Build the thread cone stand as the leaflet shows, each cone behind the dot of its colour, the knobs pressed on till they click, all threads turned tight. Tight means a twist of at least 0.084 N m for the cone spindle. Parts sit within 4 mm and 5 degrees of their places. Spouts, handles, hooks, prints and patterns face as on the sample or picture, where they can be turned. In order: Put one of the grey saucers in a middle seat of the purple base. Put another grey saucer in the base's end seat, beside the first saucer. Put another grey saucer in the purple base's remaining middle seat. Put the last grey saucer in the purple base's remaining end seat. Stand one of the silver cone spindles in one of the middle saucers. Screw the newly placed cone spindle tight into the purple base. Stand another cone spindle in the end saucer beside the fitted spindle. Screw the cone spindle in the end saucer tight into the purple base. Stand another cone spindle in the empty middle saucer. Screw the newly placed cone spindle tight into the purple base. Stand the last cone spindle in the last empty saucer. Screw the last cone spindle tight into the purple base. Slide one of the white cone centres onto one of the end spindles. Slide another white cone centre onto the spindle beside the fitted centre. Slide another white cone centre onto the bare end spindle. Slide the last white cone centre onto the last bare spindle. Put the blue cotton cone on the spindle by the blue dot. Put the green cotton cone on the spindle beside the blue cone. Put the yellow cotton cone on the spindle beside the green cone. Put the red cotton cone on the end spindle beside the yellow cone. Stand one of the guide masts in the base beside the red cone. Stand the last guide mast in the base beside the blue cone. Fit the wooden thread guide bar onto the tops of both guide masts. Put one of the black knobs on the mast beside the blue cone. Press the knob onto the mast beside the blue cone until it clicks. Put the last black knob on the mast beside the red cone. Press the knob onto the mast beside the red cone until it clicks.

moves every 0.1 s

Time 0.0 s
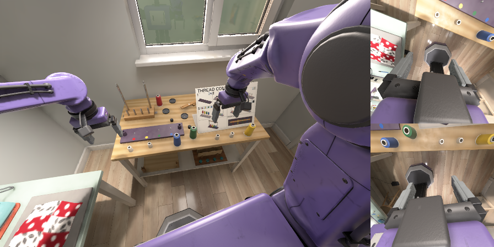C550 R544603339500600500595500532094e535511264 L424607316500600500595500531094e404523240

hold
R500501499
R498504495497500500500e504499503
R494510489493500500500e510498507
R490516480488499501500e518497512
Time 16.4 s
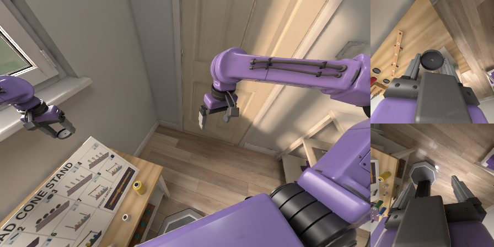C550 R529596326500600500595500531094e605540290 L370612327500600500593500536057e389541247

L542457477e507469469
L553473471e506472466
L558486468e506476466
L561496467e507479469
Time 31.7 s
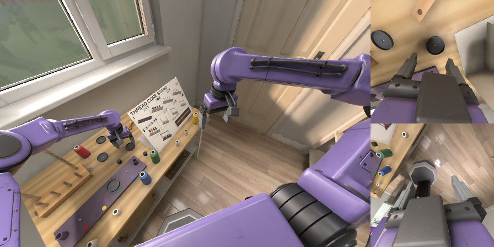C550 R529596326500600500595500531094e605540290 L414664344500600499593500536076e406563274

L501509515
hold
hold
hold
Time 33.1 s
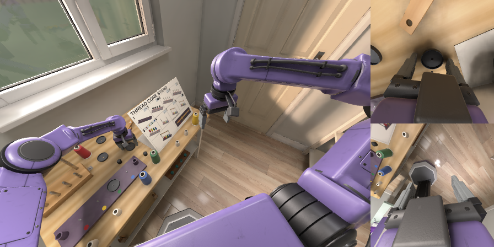C550 R529596326500600500595500531094e605540290 L414677347500600500594500535076e408575278

hold
hold
hold
L500500500500500500478
hold
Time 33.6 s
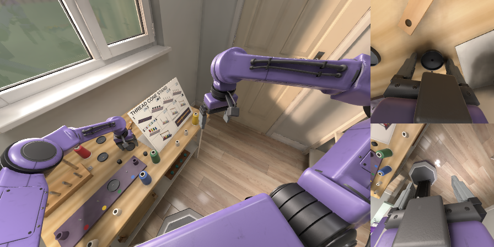C550 R529596326500600500595500531094e605540290 L414678347500600500594500535070e409575278

hold
hold
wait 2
L500495499
L500489498
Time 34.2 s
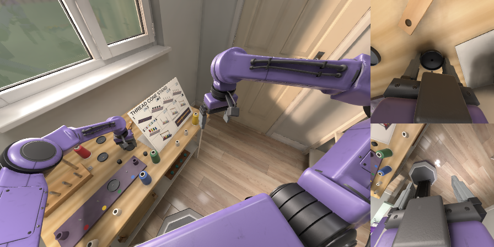C550 R529596326500600500595500531094e605540290 L414677347500600500594500535057e409575278

L502478492500501500500
L504469483500502500500
L506464470500504500500e481455480
L509464458500505500500
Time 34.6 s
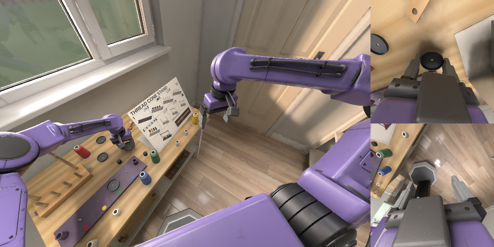C550 R529596326500600500595500531094e605540290 L415667341500600501595500532057e405565274

L511470449500506499500
L512478443499507499500
L513487439499508499500e486464471
L513495439499508500500e489470473
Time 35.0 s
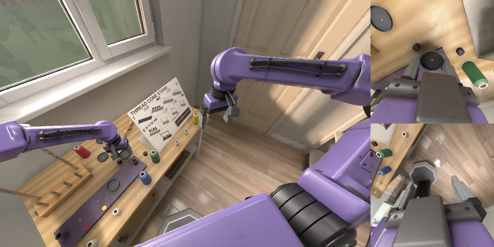C550 R529596326500600500595500531094e605540290 L418660325500600501597499526057e399549265

L512501443499507500500e492477478
L511506451499506500500e496484485
L507510466
L504513481499502500500
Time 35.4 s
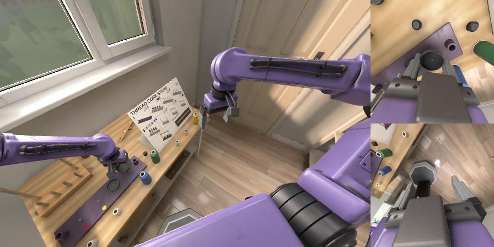C550 R529596326500600500595500531094e605540290 L422662308500600501598500519057e397543259

hold
L501506498
hold
hold
hold
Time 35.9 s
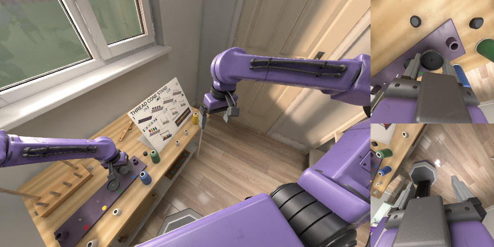C550 R529596326500600500595500531094e605540290 L422664306500600500598500518057e398544260

hold
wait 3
L500505500
L500511500
L500516500
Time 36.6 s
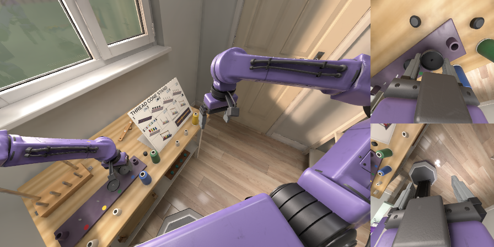C550 R529596326500600500595500531094e605540290 L422665307500600500598500518057e398545260

L500518500
L500516500
L500514499
hold
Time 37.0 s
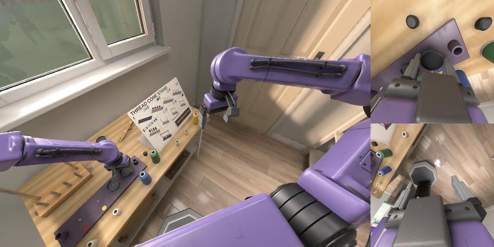C550 R529596326500600500595500531094e605540290 L423671306500600500598500518057e399548263

L500504500
hold
hold
hold
L500502500
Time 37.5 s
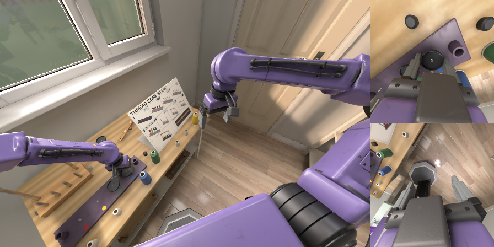C550 R529596326500600500595500531094e605540290 L423672306500600500598500518057e399548264

L500504500
hold
L500502500500500500511
hold
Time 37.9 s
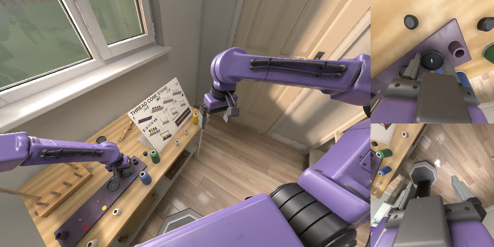C550 R529596326500600500595500531094e605540290 L423673307500600500598500518068e400549265

hold
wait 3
L500494500
L499485500e495493491
L498471501500502500500e492486484
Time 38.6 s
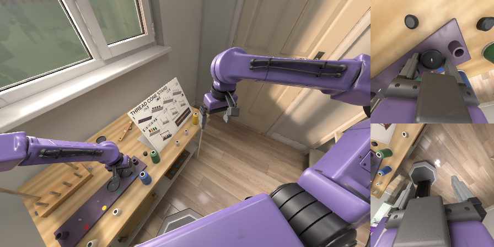C550 R529596326500600500595500531094e605540290 L423671306500600500598500518068e399548264

L495460503499506500500e488483478
L486459511496519500500e483493479
L476465520493532500500e480507485
L467472527491543501500e482517493
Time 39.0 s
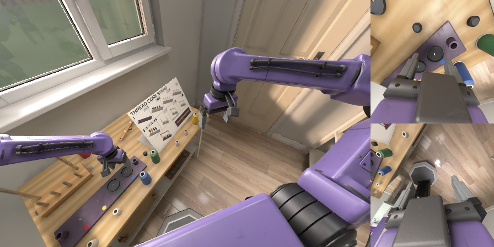C550 R529596326500600500595500531094e605540291 L418659310500600497600500501068e394545257

L462476530491547502508e488520501
L461479531491549503500e495518507
L460481531491549504500e500517511
L460484532492549506500e504517514
